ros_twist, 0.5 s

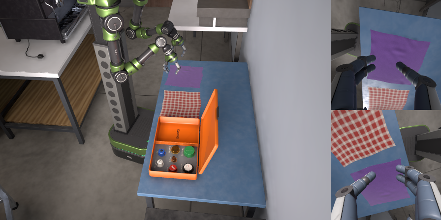R 350 -6 145, 0 0 -100, -100 3 0, 45, tips 0 -31 145, 12 30 147, -12 31 147. L 319 202 145, 0 0 -100, 96 28 0, 45, tips 0 31 145, 12 -30 146, -12 -31 147. Base. Camera 951 -1475 1334, -30 65 -70, 93 37 -5

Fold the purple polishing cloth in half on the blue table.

right_twist: {linear: {x: -0.001, y: -0.001, z: 0.000}, angular: {x: 0.00, y: 0.00, z: 0.00}}
right_gripper: {position: 0.045}
right_thumb: {thumb_x: 0.000, thumb_y: 0.000, thumb_z: 0.000}
right_index: {index_x: 0.000, index_y: 0.000, index_z: 0.000}
right_middle: {middle_x: 0.000, middle_y: 0.000, middle_z: 0.000}
left_twist: {linear: {x: -0.001, y: -0.001, z: 0.000}, angular: {x: 0.00, y: 0.00, z: 0.00}}
left_gripper: {position: 0.045}
left_thumb: {thumb_x: 0.000, thumb_y: 0.000, thumb_z: 0.000}
left_index: {index_x: 0.000, index_y: 0.000, index_z: 0.000}
left_middle: {middle_x: 0.000, middle_y: 0.000, middle_z: 0.000}
cmd_vel: {linear: {x: -0.045, y: 0.044}, angular: {z: 0.077}}
